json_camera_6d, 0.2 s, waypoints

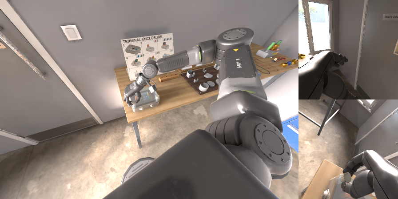R -90 16 581, 0 63 78, -96 20 -17, 17, tips 13 30 124, 23 62 125, 6 63 125, -10 43 56, -22 42 51. L -536 110 39, -33 -11 94, 93 12 34, 96, tips 15 12 123, 21 -106 124, 4 -106 125, -13 -107 122, -28 -104 102. Base. Head -32 50. Camera 551, 1 -63 -78
{"right": {"position": [-0.090, 0.016, 0.581], "rotation": [0.264, 0.751, -0.606, -0.965, 0.202, -0.170], "gripper": 0.017, "thumb": [0.013, 0.030, 0.124], "index": [0.023, 0.062, 0.125], "middle": [0.006, 0.063, 0.125], "ring": [-0.010, 0.043, 0.056], "little": [-0.022, 0.042, 0.051]}, "left": {"position": [-0.536, 0.110, 0.039], "rotation": [0.145, -0.987, -0.065, 0.934, 0.115, 0.338], "gripper": 0.096, "thumb": [0.015, 0.012, 0.123], "index": [0.021, -0.106, 0.124], "middle": [0.004, -0.106, 0.125], "ring": [-0.013, -0.107, 0.122], "little": [-0.028, -0.104, 0.102]}, "base": [0.000, 0.000, 0.000], "head": [-0.565, 0.881]}

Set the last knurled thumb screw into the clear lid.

{"right": {"position": [-0.089, 0.016, 0.580], "rotation": [-0.155, 0.764, -0.627, -0.988, -0.123, 0.095], "gripper": 0.002, "thumb": [0.017, 0.044, 0.121], "index": [0.022, 0.054, 0.123], "middle": [0.006, 0.056, 0.122], "ring": [-0.010, 0.043, 0.056], "little": [-0.021, 0.041, 0.051]}, "left": {"position": [-0.536, 0.110, 0.040], "rotation": [0.146, -0.987, -0.061, 0.934, 0.117, 0.338], "gripper": 0.096, "thumb": [0.015, 0.012, 0.123], "index": [0.021, -0.106, 0.124], "middle": [0.004, -0.106, 0.125], "ring": [-0.013, -0.107, 0.122], "little": [-0.028, -0.104, 0.102]}, "base": [0.000, 0.000, 0.000], "head": [-0.551, 0.879]}
